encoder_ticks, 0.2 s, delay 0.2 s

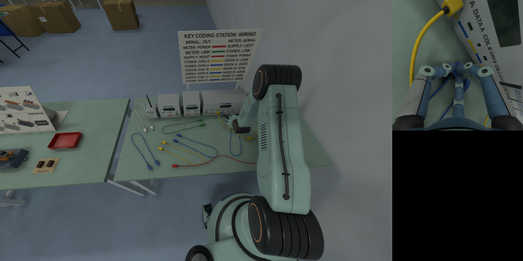R joints 17 56 111 -7 -41 64, 578 -165 17, 73 -15 -67, 15 -92 37, 7, tips 0 -12 145, 5 3 141, -12 11 146. Torso joints 307. Base. Head -11 56. Camera 39 196 767, 54 -11 -83, -19 -98 0
2238,2686,3316,1964,1579,2775,7,0,-12,145,5,3,141,-12,11,146,307,0,0,2048,1920,2689

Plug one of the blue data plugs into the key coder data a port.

2233,2635,3358,1967,1583,2775,0,0,-1,140,0,0,138,3,-4,136,307,0,0,2048,1920,2689
